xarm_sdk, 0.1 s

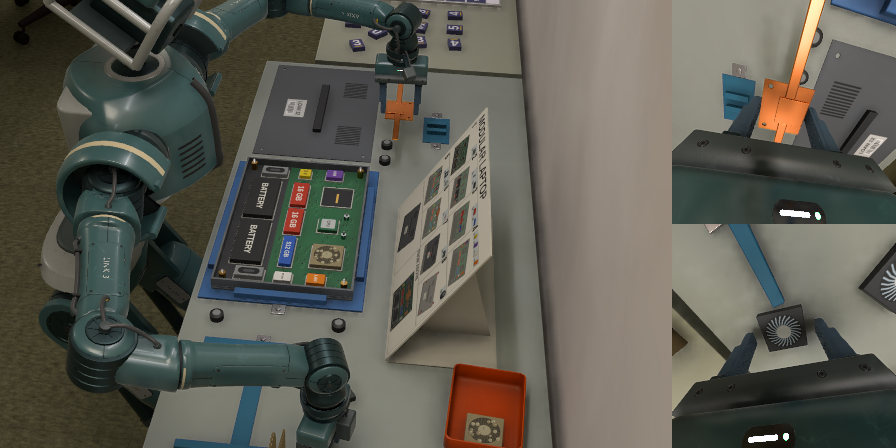R 410 -454 18, 0 0 -100, 20 98 0, 81. L 457 442 80, 2 -1 -100, -100 -2 -2, 61. Base. Camera 517 -1331 1220, -8 76 -64, 99 12 2
right.set_servo_cartesian([409.5, -453.8, 17.7, -179.9, 0.1, 168.3])
right.set_gripper_position(629)
left.set_servo_cartesian([456.7, 442.2, 79.6, -178.9, -0.5, -88.9])
left.set_gripper_position(468)
base.move(0.0, 0.0, 0.0)

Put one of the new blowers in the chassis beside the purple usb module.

right.set_servo_cartesian([408.9, -453.1, 12.9, -179.5, 0.2, 168.3])
right.set_gripper_position(441)
left.set_servo_cartesian([456.7, 442.1, 80.2, -178.9, -0.5, -88.9])
left.set_gripper_position(392)
base.move(-0.1, 0.0, 0.0)
